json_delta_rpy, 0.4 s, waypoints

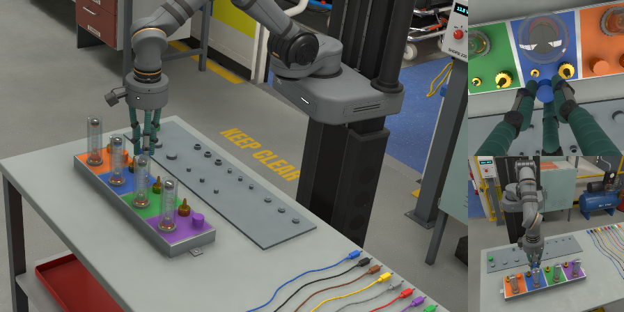R 609 91 107, -1 -1 -100, 69 -73 0, 24. Base. Camera 1232 1496 990, -46 -74 -50, -87 48 9

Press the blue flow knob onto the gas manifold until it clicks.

{"arm": {"position": {"x": 1.3, "y": 19.6, "z": -24.9}, "rotation": {"roll": 0.3, "pitch": -0.7, "yaw": 0.5}, "grip": 0.13}, "base": {"forward": 0.0, "left": 0.1, "turn_left": 0.0}}
